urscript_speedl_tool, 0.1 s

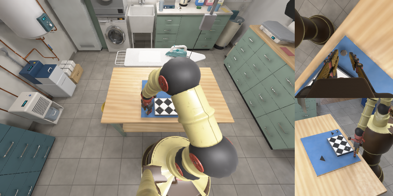R -1 858 380, 0 100 0, -70 0 72, 40. Base. Camera 1808, 0 86 51, 100 0 0

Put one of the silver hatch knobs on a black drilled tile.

speedl(in_tool([0.001, -0.009, 0.067, 0.00, 0.00, 0.00]), a=5)
rq_move(179)
set_base([0.000, 0.000, 0.00])
